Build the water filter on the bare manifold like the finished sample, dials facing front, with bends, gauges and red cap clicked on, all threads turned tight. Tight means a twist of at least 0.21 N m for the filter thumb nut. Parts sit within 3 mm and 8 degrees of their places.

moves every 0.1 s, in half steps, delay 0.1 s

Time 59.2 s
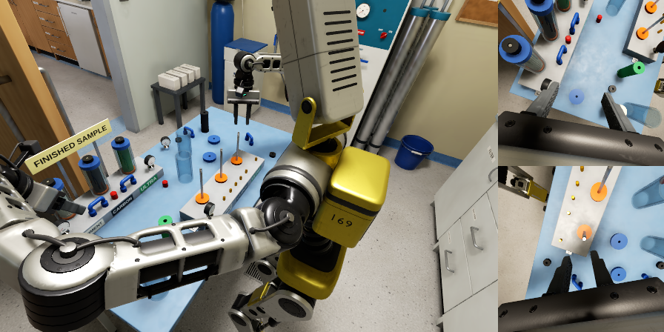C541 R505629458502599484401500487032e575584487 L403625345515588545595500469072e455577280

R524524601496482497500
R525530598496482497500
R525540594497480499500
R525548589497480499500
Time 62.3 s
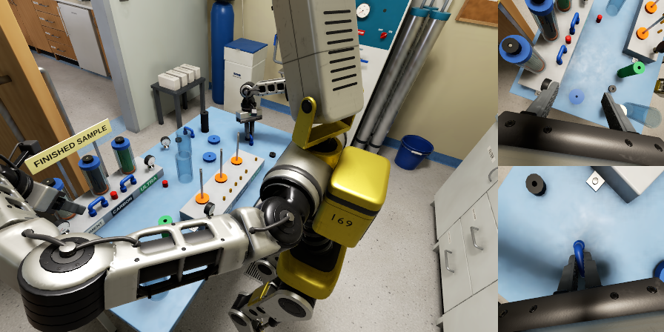C541 R515671495511597479412500453011e575596488 L403625345515588545595500469072e455577280

R500450491500508500500
R498426476499518498500
R496414459499524498500
R495416441500528500500
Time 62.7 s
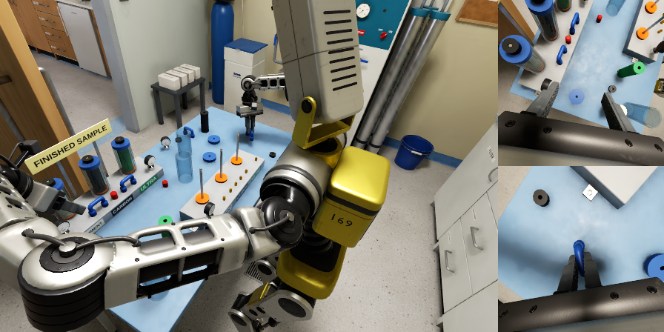C541 R514659491509597478408500461011e579593487 L403625345515588545595500469072e455577280

R493424426500528500500e520478496
R493432417500528500500
R494438412497528499500
R494446407497528499500
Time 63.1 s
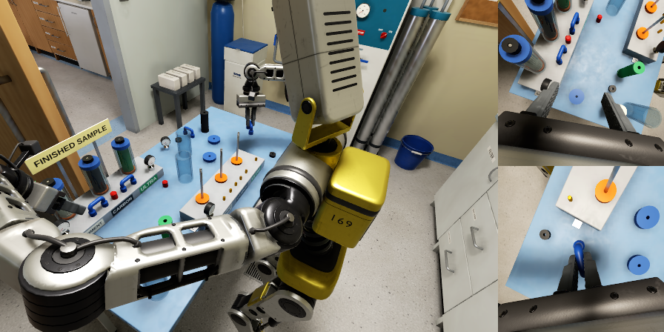C541 R513642475504597477402500482011e583590486 L403625345515588545595500469072e455577280

R492454404499528498500
R490460400500528500500
R491468397498528501500
R493478396498530501500e470474499
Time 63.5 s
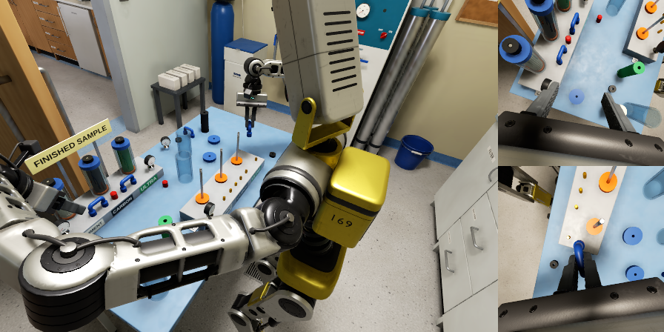C541 R511632453499597477400500503011e579586487 L403625345515588545595500469072e455577280

R493494396497530499500
R492512399497528499500
R492534415498526501500
R492556440500524500500
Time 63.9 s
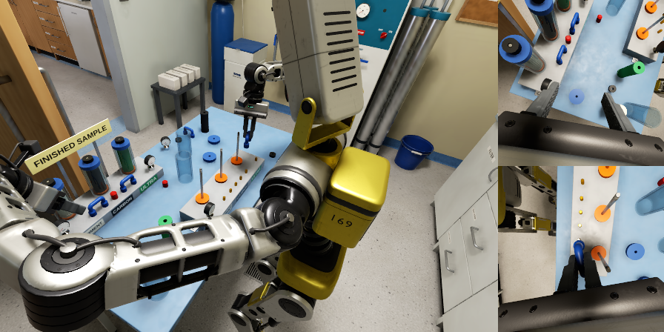C541 R509633431495597477403500524011e569582486 L403625345515588545595500469072e455577280

R495578466498524501500
R498594488498526501500e486526503
R499586498500522500500
R500560500500514500500
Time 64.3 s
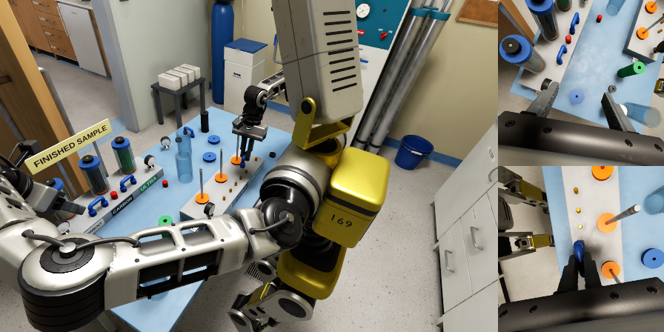C541 R508650425490597478409501541011e564587487 L403625345515588545595500469072e455577280

R500534500500508500500
hold
R498502501
hold
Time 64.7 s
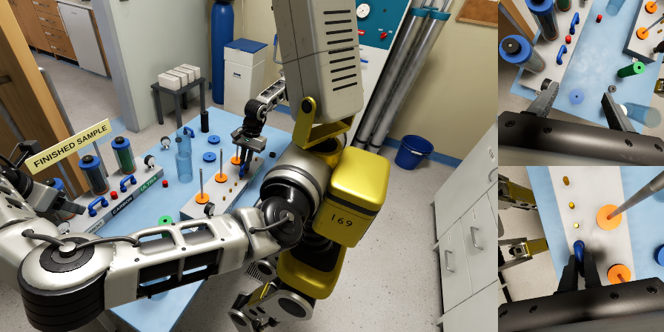C541 R508657424489597478411501546011e564589487 L403625345515588545595500469072e455577280

R500500500
R500502500501500502500
R500506500
R498508501
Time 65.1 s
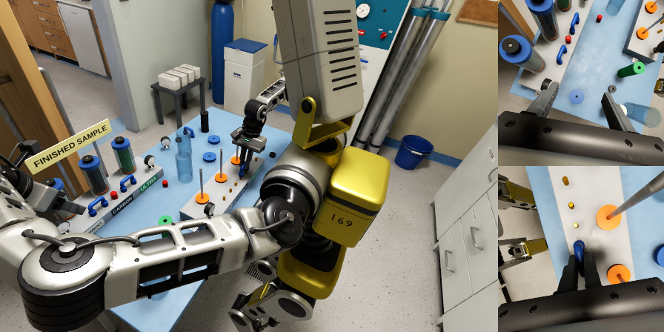C541 R508657425489597479411500546011e564589487 L403625345515588545595500469072e455577280

R499510503
R501510502
R500510500
R500508500
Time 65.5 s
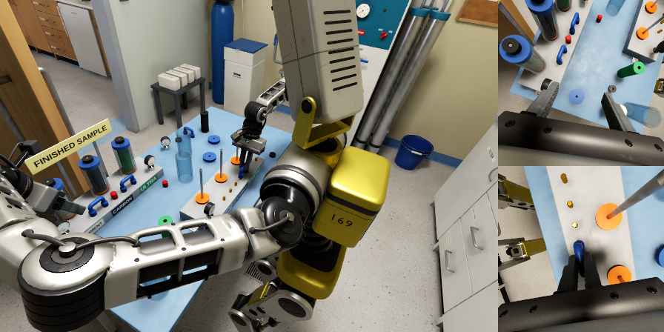C541 R508659425489597479411500546011e563590487 L403625345515588545595500469072e455577280

hold
hold
R500510500
R500516500
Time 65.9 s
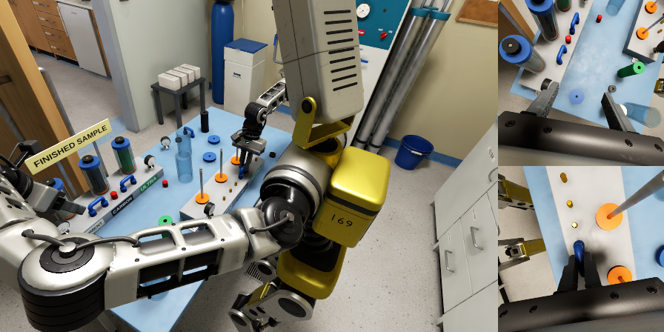C541 R508660425488597479411499546011e563590487 L403625345515588545595500469072e455577280

R500520500500500500500
R500520500
R500526500
R500530500
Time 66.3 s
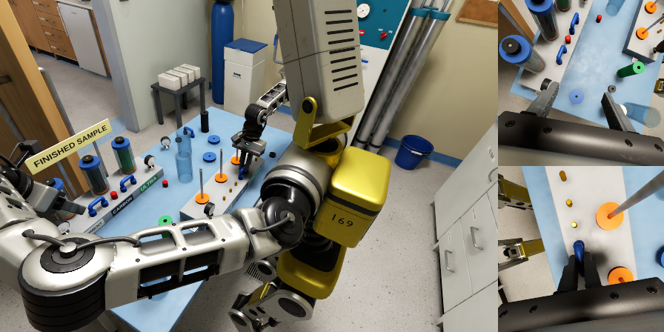C541 R508661425487597479411499546011e563591487 L403625344515588545595500469072e455577280

R503528501
hold
hold
hold
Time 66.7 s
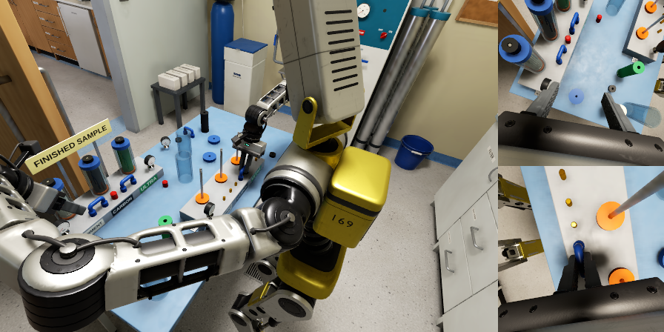C541 R508662425487597479411498546011e563591487 L403625344515588545595500469072e455577280

R500514500
R500508500
R500502500
R500498500
R500496500
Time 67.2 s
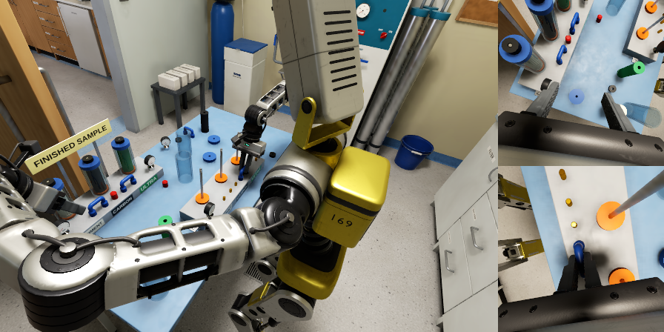C541 R508662425488597478411499546011e563592487 L403625345515588545595500469072e455577280

R500492500
hold
hold
R500500500
hold
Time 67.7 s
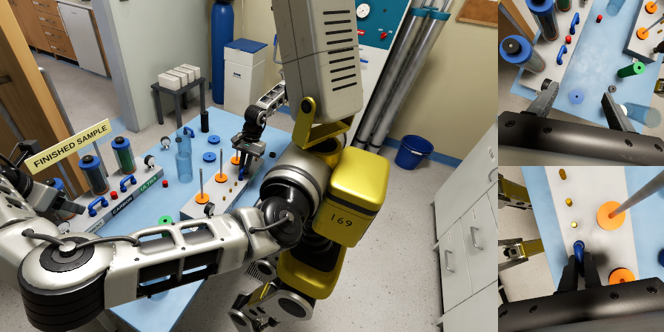C541 R508662425488597478411499546011e563591487 L403625345515588545595500469072e455577280

hold
hold
R500500500500500500513
hold
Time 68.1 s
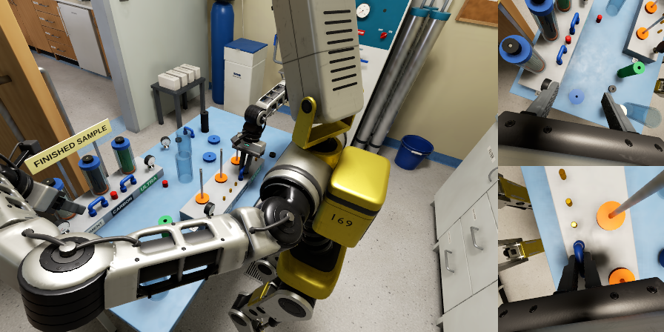C541 R508662425488597478411499546023e563591487 L403625345515588545595500469072e455577280

hold
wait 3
R500480500
R500454500502500499514
R501426502502502499500
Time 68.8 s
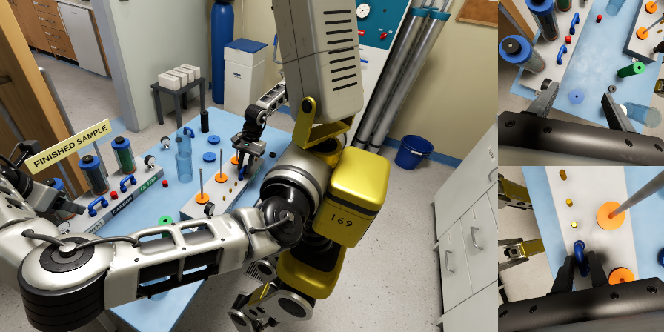C541 R508659425488597479411499546027e564589487 L403625345515588545595500469072e455577280

R498406501503504498500
R491400500505504497500
R478406498505504497500e480448488
R450424493505504497500
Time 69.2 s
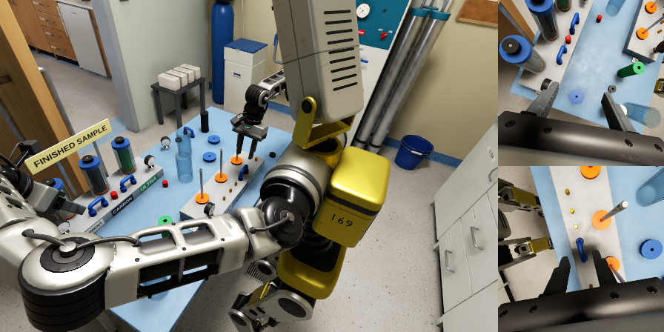C541 R507638425489598482412499548038e563580486 L403625345515588545595500469072e455577280

R422442488504504495500
R403462485504504495500
R395480485505504497500
R393496484505504497500
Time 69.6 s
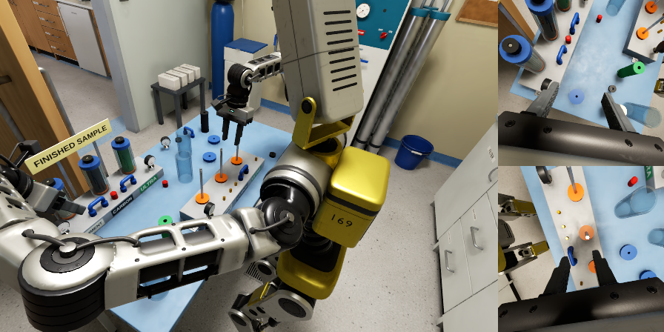C541 R489627423492599486414500551038e544573479 L403625345515588545595500469072e455577280

R393508484505506497500e409490448
R391518485508506498500e412496441
R394526486506504499500e418506438
R396536487506504499500e422522438
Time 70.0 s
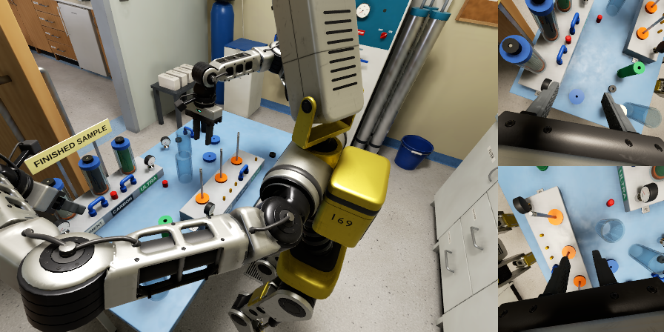C541 R465629419494599491416500554038e524572466 L403625345515588545595500469072e455577280

R399544487506504499500e423530431
R405558489505504497500
R413568491506506499500
R430584493506506499500
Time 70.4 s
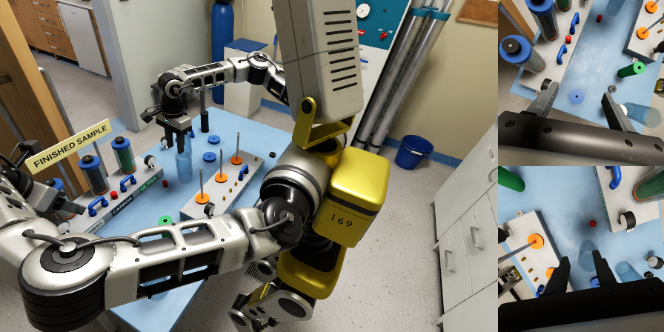C541 R444639416497600494418501557038e508580451 L403625345515588545595500469072e455577280

R450596496506504499500
R472604499506504499500
R490604503505504497500
R500582504503502498500
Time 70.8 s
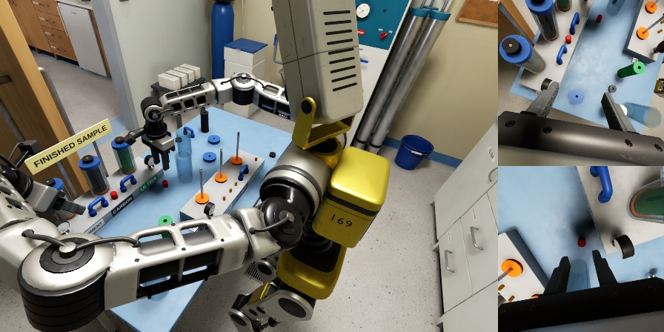C541 R435659415499600498420501560038e501593441 L403625345515588545595500469072e455577280

R501554502503502501500
R501526502
hold
hold
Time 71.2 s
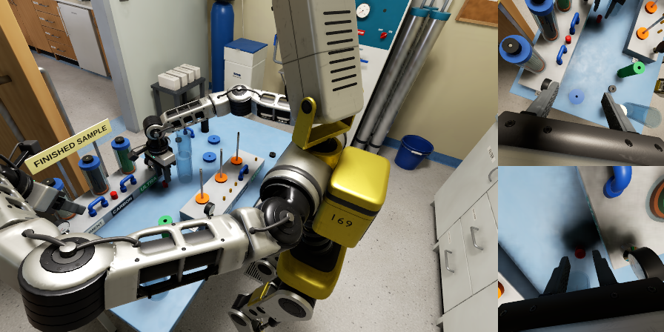C541 R435669415500600500421500561038e501597440 L403625345515588545595500469072e455577280

R500510500
R502520499
R502528499
R500528500500500500493
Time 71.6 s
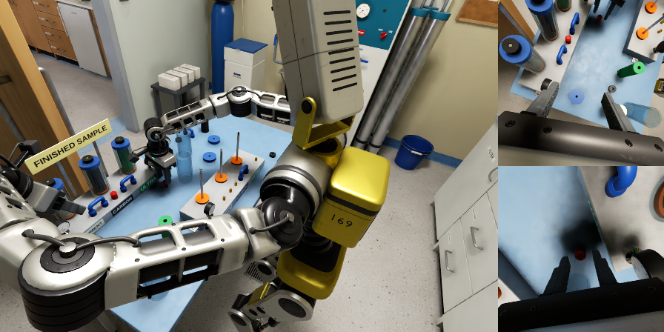C541 R435672415500600500421500561038e501599440 L403625345515588545595500469072e455577280

R500524500
R500518500
hold
hold
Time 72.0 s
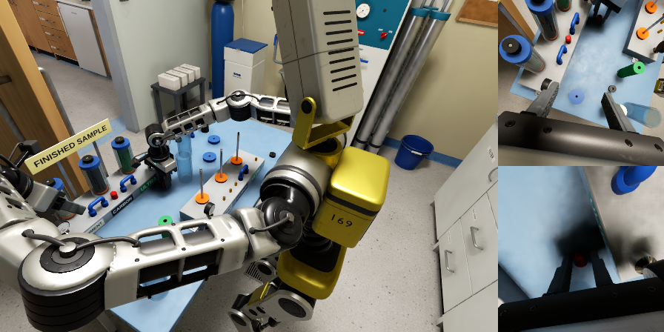C541 R435677415500600500421500561031e501602439 L403625345515588545595500469072e455577280

hold
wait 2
R500500500500500500469
hold
hold
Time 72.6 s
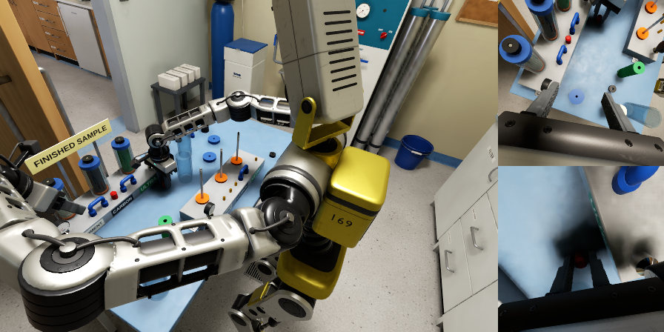C541 R435677415500600500421500561019e501602439 L403625345515588545595500469072e455577280

hold
R500492500
R500474500
R500446500500504500500
R500418500500510500500
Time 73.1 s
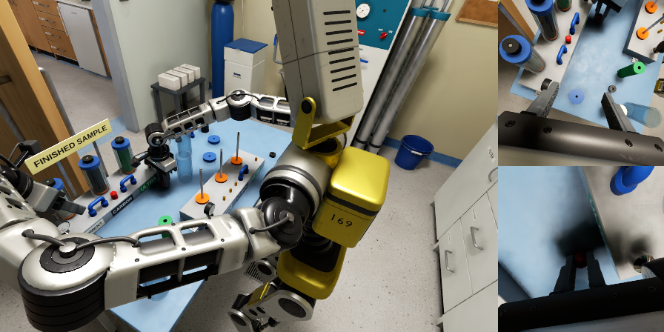C541 R435673415500600500421500561019e501598440 L403625345515588545595500469072e455577280

R509404500500512500500
R527404499499512498500
R549412498499512498500
R568422499500514500500e538432552
